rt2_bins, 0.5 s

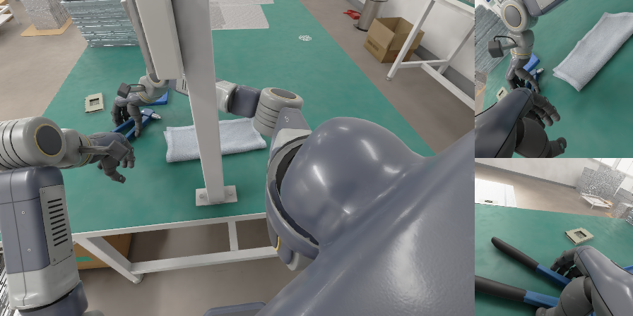R 674 -276 18, 4 35 -94, 99 13 9, 61, tips 16 8 125, 21 84 125, 4 83 125, -13 80 122, -28 91 109. L 487 -159 75, 0 0 -100, -57 82 0, 26, tips 15 -26 124, 21 -67 125, 4 -67 125, -13 -68 122, -28 -70 110. Camera 80 -63 506, 40 -51 -76, -79 -62 0

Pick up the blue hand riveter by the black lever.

0 128 128 128 128 128 128 153 130 152 122 127 114 126 128 119 126 128 125 127 128 125 129 128 128 128 128 128 128 185 128 128 128 128 128 128 128 128 128 128 128 128 128 128 128
